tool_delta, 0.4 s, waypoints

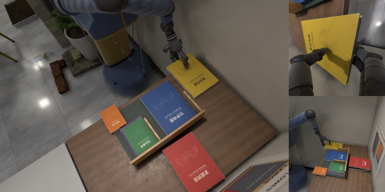R 143 974 680, 35 79 -51, -43 62 66, 62, tips 0 -43 177, 15 42 178, -15 42 178. Base. Camera 992, -9 90 43, 99 10 0

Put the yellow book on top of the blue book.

R500500500500500500489t500509500i500498500m500498499 B500500500
